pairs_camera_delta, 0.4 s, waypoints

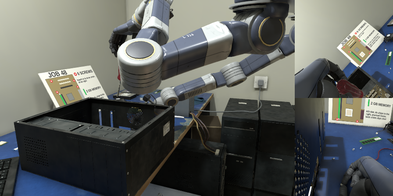R -56 169 1068, -33 94 -8, -66 -17 73, 0, tips 18 36 106, 19 52 108, 6 44 67, -9 40 59, -21 40 54. L -79 -154 840, -20 90 38, 72 40 -57, 23, tips 15 -29 124, 19 -69 125, 3 -67 125, -13 -62 121, -28 -65 109. Base. Camera 411, -2 -97 -24

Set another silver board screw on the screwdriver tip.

R: position x=-1 y=-27 z=-7 rotation rx=+0.0 ry=-0.1 rz=+0.1 thumb thumb_x=+0 thumb_y=+3 thumb_z=-1 index index_x=+0 index_y=-3 index_z=-2 middle middle_x=+0 middle_y=+1 middle_z=-1 ring ring_x=-1 ring_y=+2 ring_z=+0 little little_x=+0 little_y=+1 little_z=+0 | L: position x=+0 y=+0 z=+0 grip=-15 thumb thumb_x=+3 thumb_y=-38 thumb_z=-18 index index_x=+0 index_y=+25 index_z=-10 middle middle_x=+1 middle_y=+14 middle_z=-6 ring ring_x=+0 ring_y=+0 ring_z=+0 little little_x=+0 little_y=-1 little_z=+0 | base forward=+0 left=+0 turn_left=+0.0
